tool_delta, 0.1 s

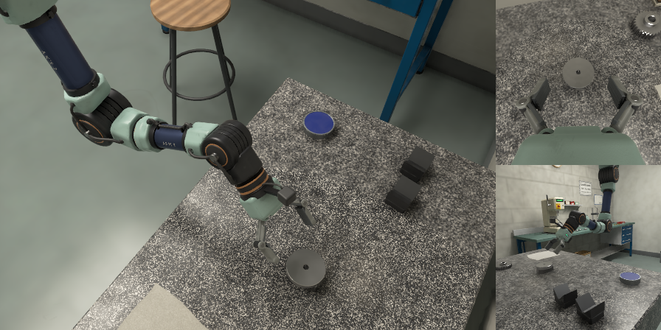R 91 799 368, 54 66 -52, -69 0 -73, 96. Base. Camera 897, 0 82 57, 100 0 0

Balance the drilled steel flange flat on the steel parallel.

R505500462500500500500 B500500500
